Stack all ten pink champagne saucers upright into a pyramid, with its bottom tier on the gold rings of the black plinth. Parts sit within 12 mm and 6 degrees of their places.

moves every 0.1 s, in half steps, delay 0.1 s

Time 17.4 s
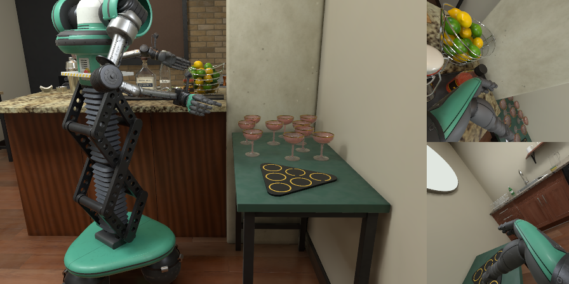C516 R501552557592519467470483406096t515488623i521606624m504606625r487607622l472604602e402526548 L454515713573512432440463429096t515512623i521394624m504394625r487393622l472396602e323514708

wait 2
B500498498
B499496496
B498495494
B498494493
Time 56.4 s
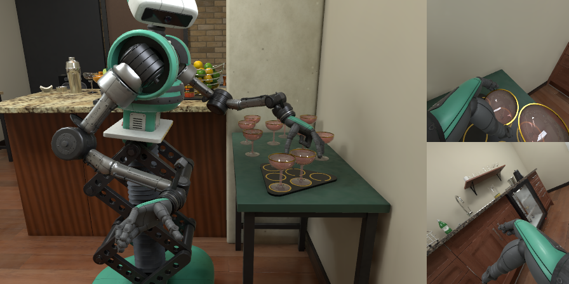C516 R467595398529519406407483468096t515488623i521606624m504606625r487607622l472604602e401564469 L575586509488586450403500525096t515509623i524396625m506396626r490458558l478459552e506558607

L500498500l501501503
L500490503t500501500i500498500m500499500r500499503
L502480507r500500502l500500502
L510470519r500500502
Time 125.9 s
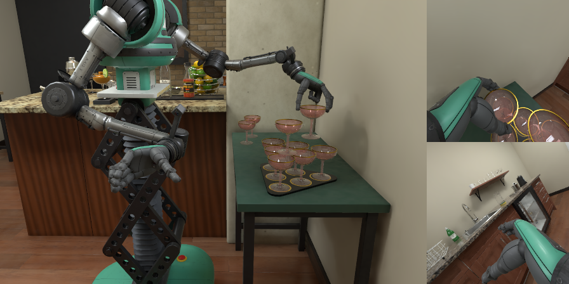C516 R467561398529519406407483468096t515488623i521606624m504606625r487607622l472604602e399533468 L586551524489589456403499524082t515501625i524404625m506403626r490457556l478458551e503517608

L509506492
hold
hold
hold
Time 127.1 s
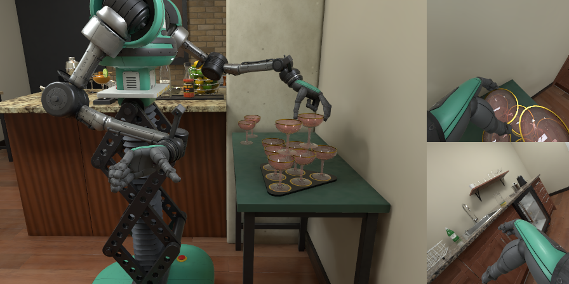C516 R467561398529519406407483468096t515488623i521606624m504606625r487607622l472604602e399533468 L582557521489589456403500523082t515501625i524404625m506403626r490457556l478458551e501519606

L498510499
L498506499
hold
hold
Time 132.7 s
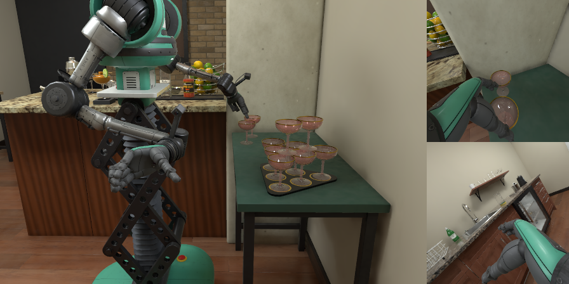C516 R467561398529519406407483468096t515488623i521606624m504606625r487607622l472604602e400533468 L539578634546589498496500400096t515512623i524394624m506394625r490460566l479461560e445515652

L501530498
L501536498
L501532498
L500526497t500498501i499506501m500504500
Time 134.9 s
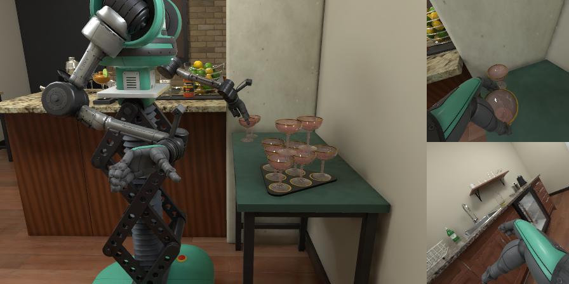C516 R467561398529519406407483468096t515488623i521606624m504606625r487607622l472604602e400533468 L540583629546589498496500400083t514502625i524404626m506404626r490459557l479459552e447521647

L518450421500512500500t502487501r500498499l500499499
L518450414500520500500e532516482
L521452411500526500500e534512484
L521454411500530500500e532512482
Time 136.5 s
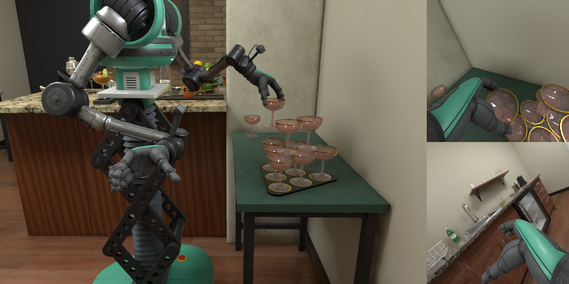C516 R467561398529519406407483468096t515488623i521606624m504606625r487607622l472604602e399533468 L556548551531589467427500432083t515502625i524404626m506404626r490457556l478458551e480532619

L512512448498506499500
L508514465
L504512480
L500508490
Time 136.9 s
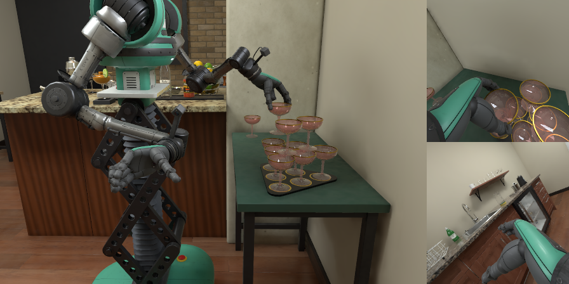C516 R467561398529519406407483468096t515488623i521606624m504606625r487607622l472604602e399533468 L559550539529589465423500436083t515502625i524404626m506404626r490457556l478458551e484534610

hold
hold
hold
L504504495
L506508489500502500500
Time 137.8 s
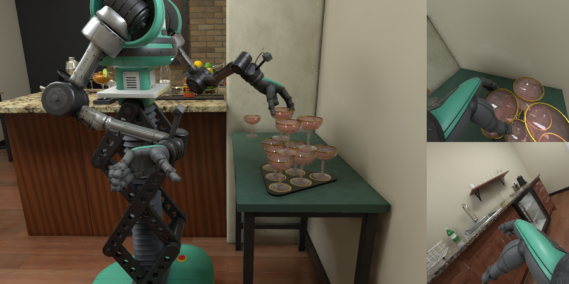C516 R467561398529519406407483468096t515488623i521606624m504606625r487607622l472604602e399533468 L561555534529589465422501437083t515502625i524404626m506404626r490457556l478458551e485534606

L502518494
L501514498
L500510500
L500506500
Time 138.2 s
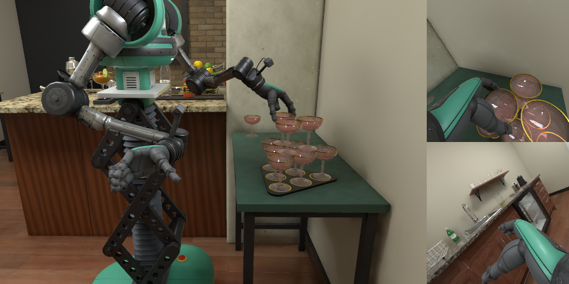C516 R467561398529519406407483468096t515488623i521606624m504606625r487607622l472604602e399533468 L562559533529589465422501437083t515502625i524404626m506404626r490457556l478458551e484535605

Lt500488502m501506500
hold
hold
L500500500t500493501i499504501m500503500
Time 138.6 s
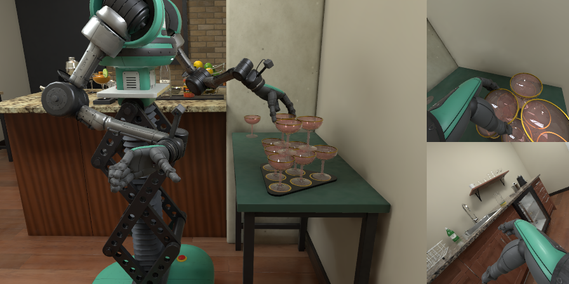C516 R467561398529519406407483468096t515488623i521606624m504606625r487607622l472604602e399533468 L562559533529589465422501437084t515503625i524403626m506404626r490457556l478458551e484535605

Lt500499500i499500500m499500500
L500498500t500501500i500499500m500499500
Lt500501500i500499500m500498500
Lt500501500i500498500m500498500
Lt500502500i500498500m500497500
Lt500505499i500496500m500494500r500502503l501502502
Li500496500r500503504l500501503
Lr500500505l501502506
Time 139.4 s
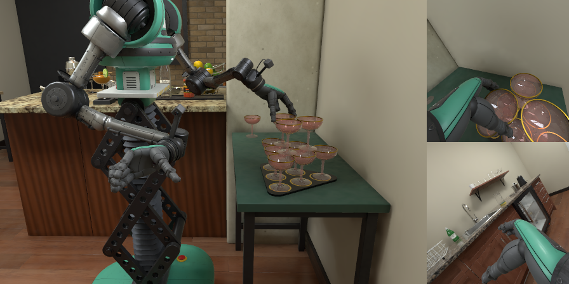C516 R467561398529519406407483468096t515488623i521606624m504606625r487607622l472604602e399533468 L562559533529589465422501437093t515508624i524399626m506399626r490458557l478458551e484535605

L499492502t500503499i500497499m500497499r500500503l500501504
L498482506r500500502e507494511
L498472522r500500502l500500502
L497468539m500499500r500500502
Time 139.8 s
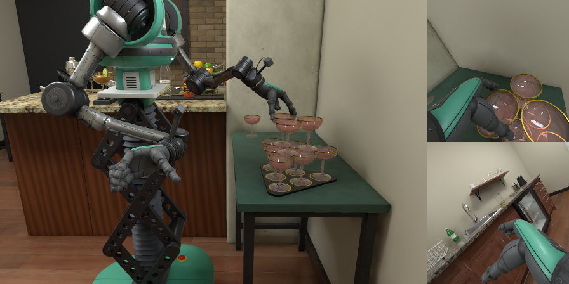C516 R467561398529519406407483468096t515488623i521606624m504606625r487607622l472604602e399533468 L561557533529589465422501437096t515511623i524395625m506394625r490459562l478460557e485534606

L495470557r500500502
L492476576500498500500r500500502l501500501
L490484592500494500500e470486571
L490492600500488500500l500500501e463482573
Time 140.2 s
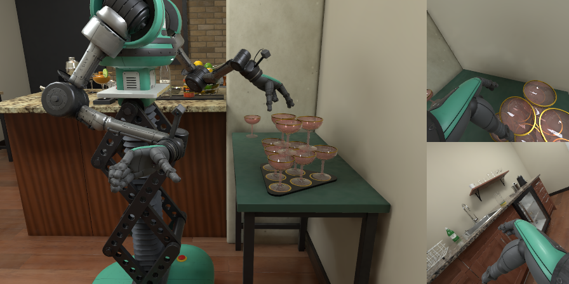C516 R467561398529519406407483468096t515488623i521606624m504606625r487607622l472604602e399533468 L560551545530589465423501437096t515512623i524394624m506393625r490459564l478460558e482533615

L491502603500482500500r500501501e459484567
L489508602500478500500e456484560
L489514602500474500500e457484553
L489518602500472500500e456484547
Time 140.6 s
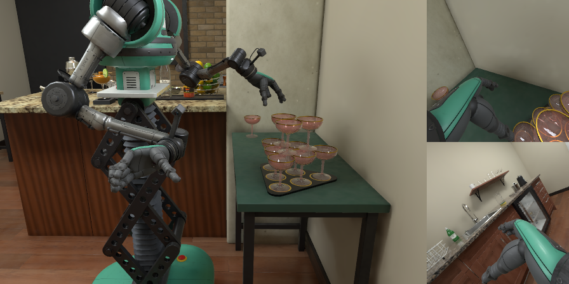C516 R467561398529519406407483468096t515488623i521606624m504606625r487607622l472604602e400533468 L558551568534589468431501428096t515512623i524394624m506393625r490460566l478460559e474529630

L488522601500470500500e459484541
L488524601500470500500e461482538
L489526599502470501500e464480535
L489528599502470501500e466478529
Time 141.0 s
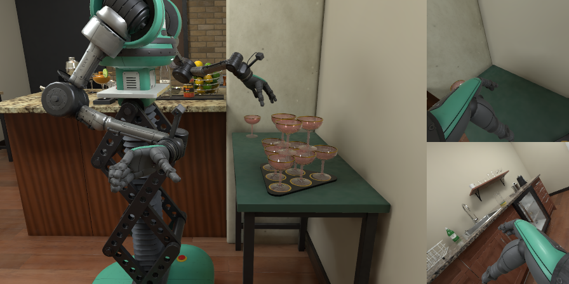C516 R467561398529519406407483468096t515488623i521606624m504606625r487607622l472604602e399533468 L556556590540588476448500414096t515512623i524394624m506393625r490460566l478460559e464525640

L489530599500470500500e467478528
L489530599500470500500e470480524
L489530599500470500500e475482521
L490528598500470500500l501501500e479482516
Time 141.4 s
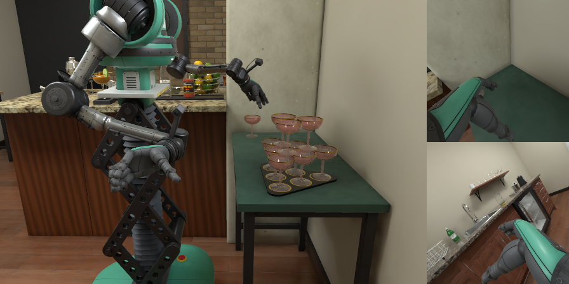C516 R467561398529519406407483468096t515488623i521606624m504606625r487607622l472604602e399533468 L554562612544588485469500405096t515512623i524394624m506393625r490460566l478460559e457520647

L490530598502470501500e483486512
L490530598502470501500e486488511
L489532596500474500500e486488511
L490528598500478500500e486486511
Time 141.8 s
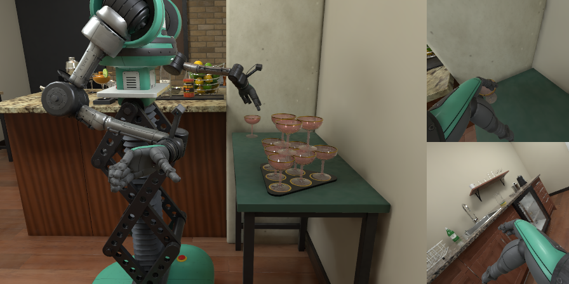C516 R467561398529519406407483468096t515488623i521606624m504606625r487607622l472604602e399533468 L553569634546589495491500400096t515512623i524394624m506393625r490460566l479461559e453517650

L491526593500482500500e488484511
L490524585501486498500e491484511
L492520571503492500500
L493516556502496501500
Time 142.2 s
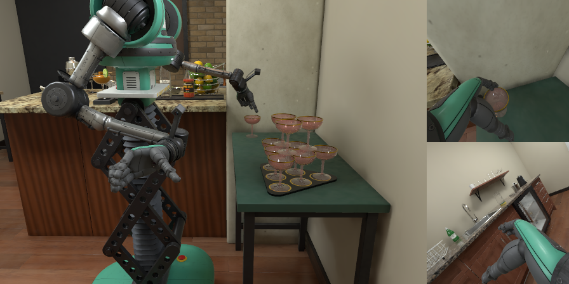C516 R467561398529519406407483468096t515488623i521606624m504606625r487607622l472604602e399533468 L551575655547588502504499400096t515512623i524394624m506393625r490460566l479461559e450513653

L497512542500498500500
L497508529
hold
hold
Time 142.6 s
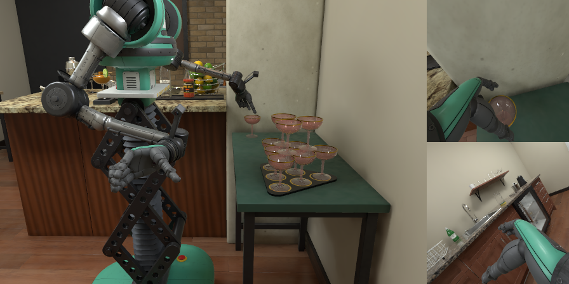C516 R467561398529519406407483468096t515488623i521606624m504606625r487607622l472604602e399533468 L550578665547588503506500400096t515512623i524394624m506393625r490460566l479461559e449512654

L500498500
hold
L500502500
L498510499
L500520497
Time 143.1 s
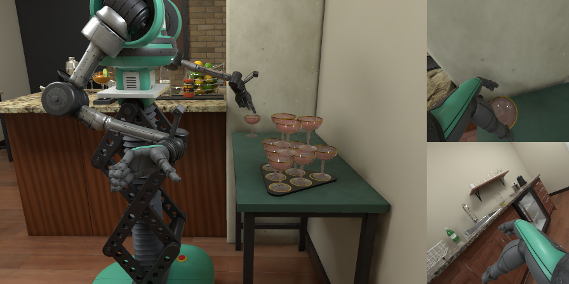C516 R467561398529519406407483468096t515488623i521606624m504606625r487607622l472604602e399533468 L550578665547588503506500400096t515512623i524394624m506393625r490460566l479461559e449512654

L500528497
L500532497499500502500
L500530500
L500526500t500493501i500503501m500503500
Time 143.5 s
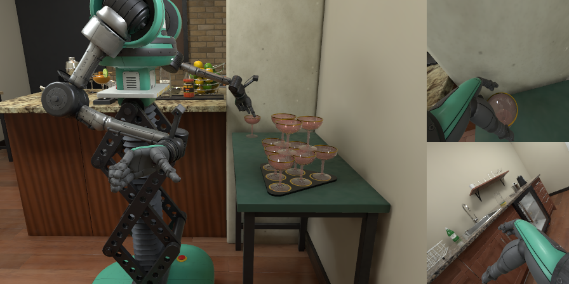C516 R467561398529519406407483468096t515488623i521606624m504606625r487607622l472604602e399533468 L550584665546589502506499400096t515512623i524394624m506393625r490460566l479461559e449515652

L500520500t500487501i500508501m500509500
L500512500t500486501i500511501m500513500
L500504500t500494500i500512500m500512500
Lt500497501i500500501m500500501
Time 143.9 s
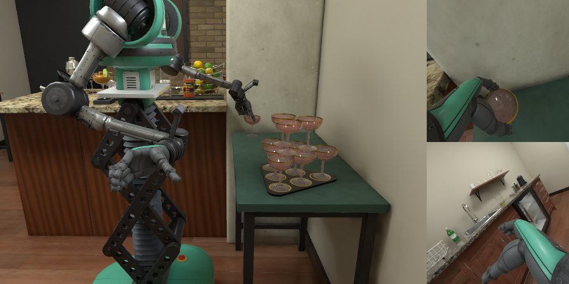C516 R467561398529519406407483468096t515488623i521606624m504606625r487607622l472604602e399533468 L550588665546589502506499400084t515501624i524402626m506402625r490460566l479461559e450518650

Lt500490501i499500501m500501500r500500498l500499498
Lt500482501i499504501m500504500r500500497l500500497
Li499507501m500507500r500500497l501500497
Lt500484500i500509501m500509500r500500497l501500497
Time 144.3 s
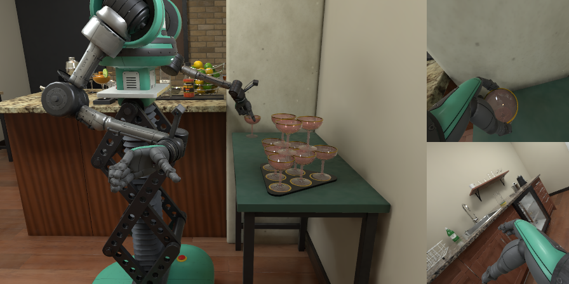C516 R467561398529519406407483468096t515488623i521606624m504606625r487607622l472604602e399533468 L550588665546589502506499400083t516500625i524402626m506401625r490460564l479461558e450518650

Li500510501r500500497
Lr500500497l500500498
Lt500483500i499508501r500500497l500500498
L498496499
L500492497r500499498l500499498
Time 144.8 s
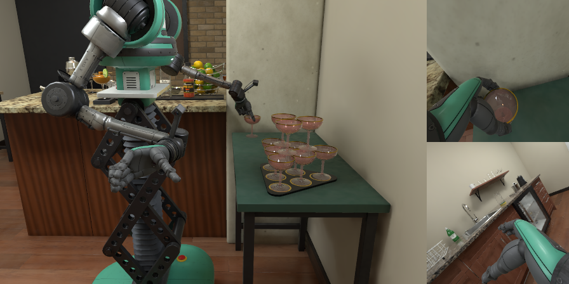C516 R467561398529519406407483468096t515488623i521606624m504606625r487607622l472604602e399533468 L550588665546589502506499400082t515500624i524403625m506402625r490460559l479461554e450518650

L503482490
L505470481e505490507
L505460465t501483501r499499499l500499499e505490507
L506452448e506496502
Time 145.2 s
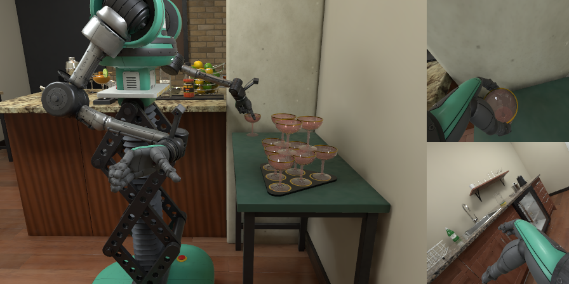C516 R467561398529519406407483468096t515488623i521606624m504606625r487607622l472604602e399533468 L550585662546589502506499400082t515500624i524403625m506402625r490459558l479460552e450517651

L508448429500506500500e508500499
L513444418500510500500r500499499l500499499e513502497
L514442410500516500500
L513444408500522500500
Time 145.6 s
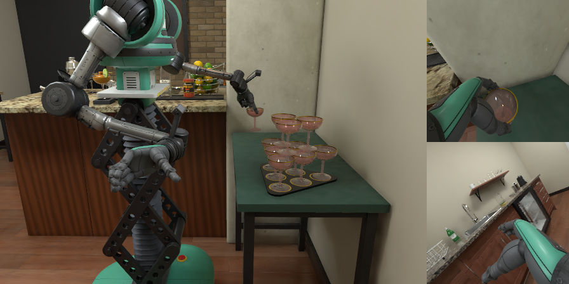C516 R467561398529519406407483468096t515488623i521606624m504606625r487607622l472604602e399533468 L552574648546589501503500400082t515500625i524403625m506402625r490459557l478459551e452516651

L513444408500526500500
L512444406500530500500
L515444406500534500500e523498498
L515446406499536502500e527498496
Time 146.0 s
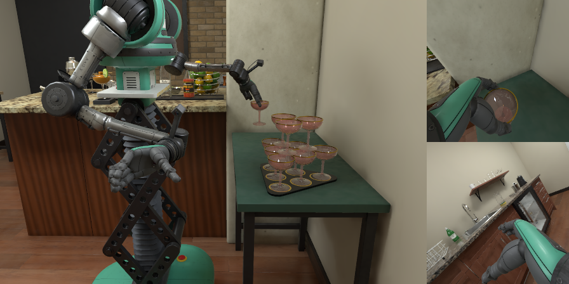C516 R467561398529519406407483468096t515488623i521606624m504606625r487607622l472604602e399533468 L554562627545589493484500401082t515500625i524403625m506402625r490458556l478458551e455517649

L515446406497536500500e528504491
L515446406498536499500e531508487
L515448406500538500500e535510482
L515446406500538500500e540510479
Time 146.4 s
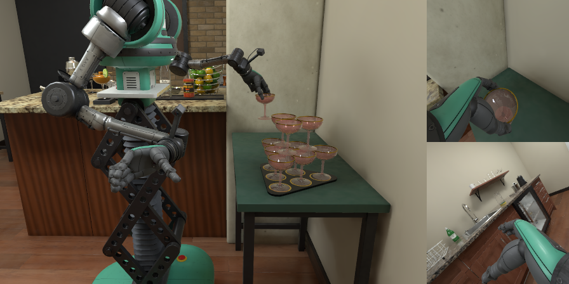C516 R467561398529519406407483468096t515488623i521606624m504606625r487607622l472604602e399533468 L557550606541589481458500409082t515500625i524403625m506402625r490458556l478458551e461518647

L515444406497536500500e544510474
L515446406497536500500e549510468
L516446405500536500500e555506465
L514448403500536500500e557504461
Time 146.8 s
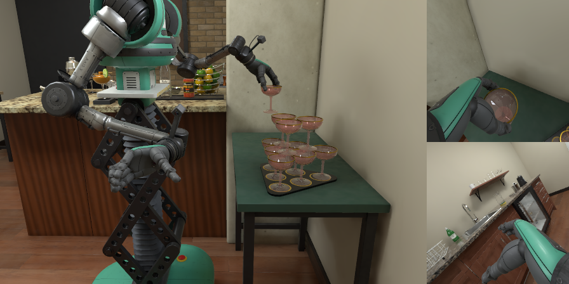C516 R467560398529519406407483468096t515488623i521606624m504606625r487607622l472604602e399533468 L559538585534589470435499424082t515500625i524403625m506402625r490458556l478458551e471521641

L514450403498536499500
L516454402498536499500
L517456400497534500500
L517460400499534502500
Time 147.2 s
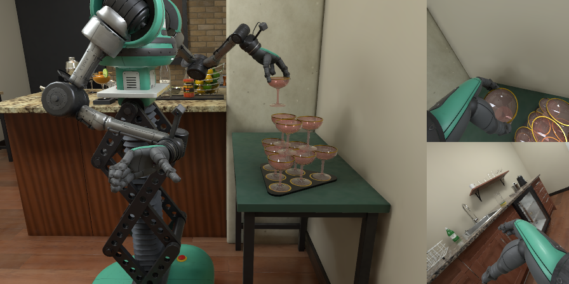C516 R467561398529519406407483468096t515488623i521606624m504606625r487607622l472604602e400533468 L562528564525589462417500445082t515500625i524403625m506402625r490458556l478458551e484522631

L516468397500530500500
L516478395498524499500e552488436
L515492399498518499500
L512506409498512499500
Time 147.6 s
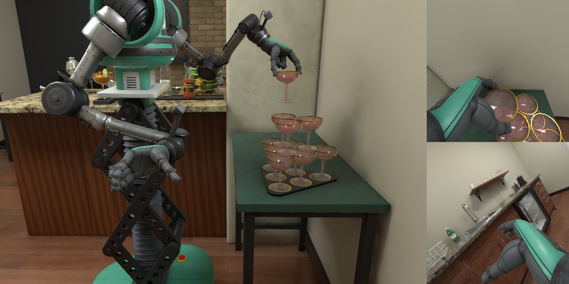C516 R467561398529519406407483468096t515488623i521606624m504606625r487607622l472604602e400533468 L565521541515589457407499464082t515500625i524403625m506402625r490458556l478458551e496520617

L509512425498506499500
L507512441500504500500
L506512461
L503512477
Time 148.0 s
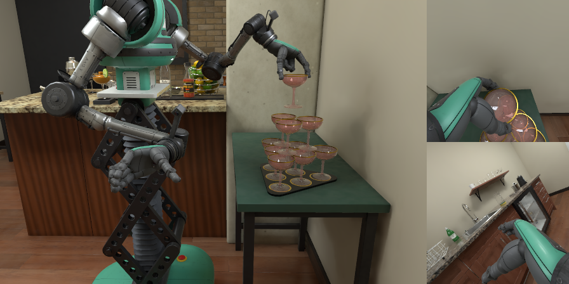C516 R467561398529519406407483468096t515488623i521606624m504606625r487607622l472604602e399533468 L567523524512589457404499471082t515500625i524403625m506402625r490458556l478458551e502519605

L500506490
hold
hold
L500508503
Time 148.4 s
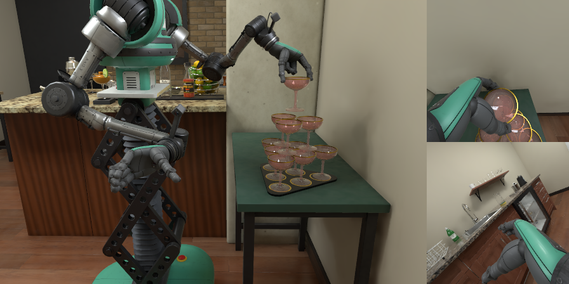C516 R467561398529519406407483468096t515488623i521606624m504606625r487607622l472604602e399533468 L568525520512589456404499471082t515500625i524403625m506402625r490458556l478458551e502520602

L500516503500498500500
L502522501502496501500
L502524501
L500522500
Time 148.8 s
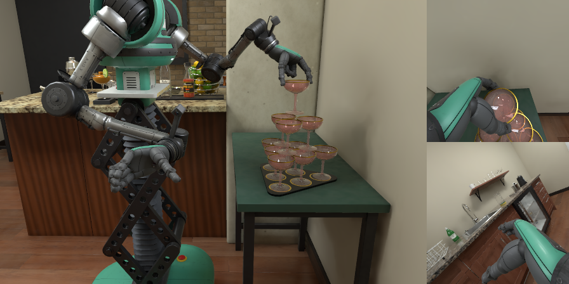C516 R467561398529519406407483468096t515488623i521606624m504606625r487607622l472604602e399533468 L568528521513589457405499470082t515500625i524403625m506402625r490458556l478458551e501521602

L499518502
L499512502
L500508500e502496504
hold
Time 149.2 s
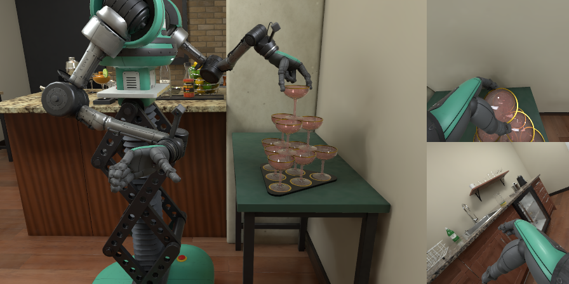C516 R467561398529519406407483468096t515488623i521606624m504606625r487607622l472604602e399533468 L568532521513589457405499469082t515500625i524403625m506402625r490458556l478458551e500522603

hold
Lt501488500i499507501m500506500r500499500
L500498500t500496500i500502500m500502500
Lt500501500i500499500m500499500r500501500
Lt500501500i500498500r500501500
Lt500501500i500498500m500498500
Lt500502500i500498500m500497500
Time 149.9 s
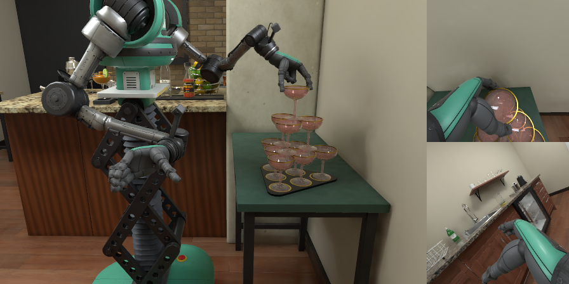C516 R467561398529519406407483468096t515488623i521606624m504606625r487607622l472604602e400533468 L568533521513589457405499469087t515502624i524400625m506400625r490458556l478458550e500522603

Lt500507500i500495500m500495500r500500501l500501501
Lt500507499r500501504l500501503
Lt500505499i500498500l501503504
Lr500501506l501502505
L499498502t500501500l500501503
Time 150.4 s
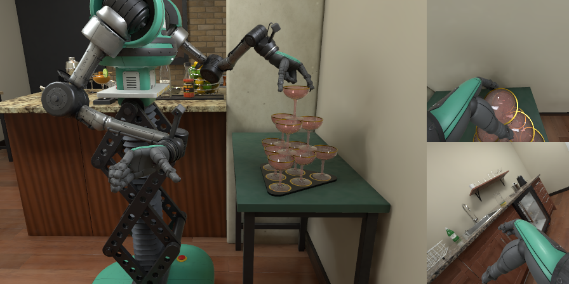C516 R467561398529519406407483468096t515488623i521606624m504606625r487607622l472604602e399533468 L568532521513589457405499469096t515510623i524395625m506396625r490459560l478461554e500521603

L499490504t500503499i500499499m500498500r500500504l500500502
L500480510r500500502l501500502
L497472523r500500502l501500502
L494468539r500500502
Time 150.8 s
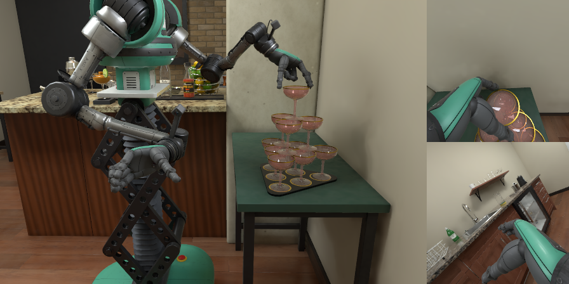C516 R467561398529519406407483468096t515488623i521606624m504606625r487607622l472604602e399533468 L568530522513589457405499469096t515512623i524398626m506394625r490460565l479461557e500521604

L493468559l500500502
L491470575
L488474588
L488476594e472490573
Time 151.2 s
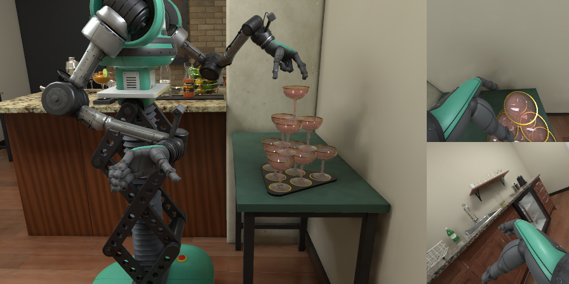C516 R467561398529519406407483468096t515488623i521606624m504606625r487607622l472604602e400533468 L566523536513589457405499469096t515513622i524399626m506394625r490460566l479461560e498520613

L488480591e469486570
L490484582e466488560
L491488568e468490549
L493490553e474490538
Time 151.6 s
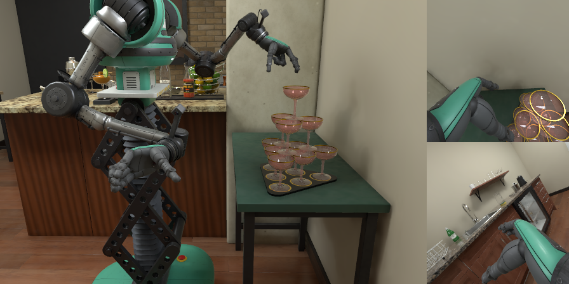C516 R467560398529519406407483468096t515488623i521606624m504606625r487607622l472604602e399533468 L564519555513589457405499469096t515513622i524399626m506394625r490460566l479461560e491518628

L494494539
L497496526
L500498513
hold
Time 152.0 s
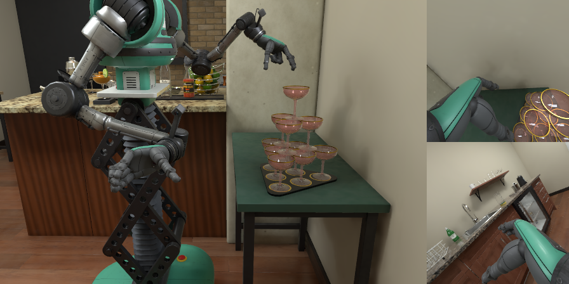C516 R467561398529519406407483468096t515488623i521606624m504606625r487607622l472604602e400533468 L563518563513590457405499469096t515513622i524399626m506394625r490460566l479461560e487516634

hold
hold
hold
hold
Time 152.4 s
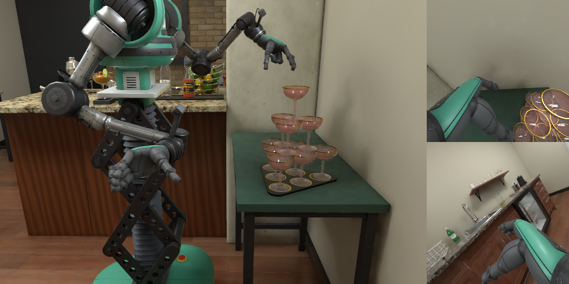C516 R467561398529519406407483468096t515488623i521606624m504606625r487607622l472604602e400533468 L563518563513590457405499469096t515513622i524399626m506394625r490460566l479461560e486516635

hold
hold
hold
hold
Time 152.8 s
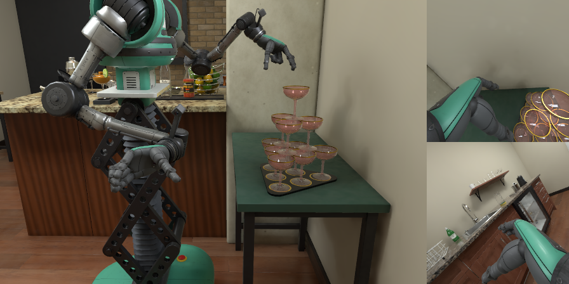C516 R467561398529519406407483468096t515488623i521606624m504606625r487607622l472604602e400533468 L563518563513590457405499469096t515513622i524399626m506394625r490460566l479461560e486516635

hold
hold
hold
hold
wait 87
done
